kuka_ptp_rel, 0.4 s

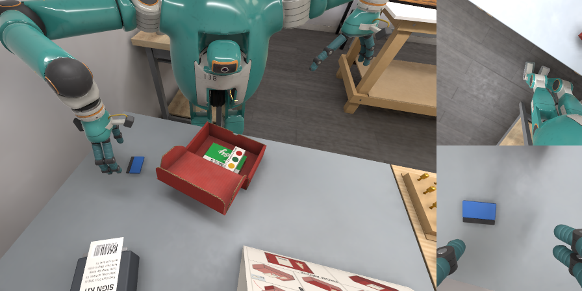R joints 70 82 -58 111 92 -86 41, 425 -324 154, 1 1 -100, 100 7 1, 90, tips 0 -54 146, 12 53 146, -12 53 147. L joints 94 114 -59 137 -58 95 -31, 249 336 304, -1 0 -100, 18 -98 0, 126, tips 0 88 137, 12 -88 138, -12 -87 138. Torso joints 478. Base. Camera 781 -79 607, -63 7 -78, 8 100 2

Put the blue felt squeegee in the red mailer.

R: PTP_REL {A1 -0.12, A2 0.08, A3 0.00, A4 -0.18, A5 0.04, A6 0.13, A7 -0.28}
R: GRIP(90.1)
L: PTP_REL {A1 0.08, A2 -0.38, A3 0.13, A4 0.01, A5 0.02, A6 0.14, A7 0.43}
SET_base({forward -7.3, left 47.3, turn_left -6.81})
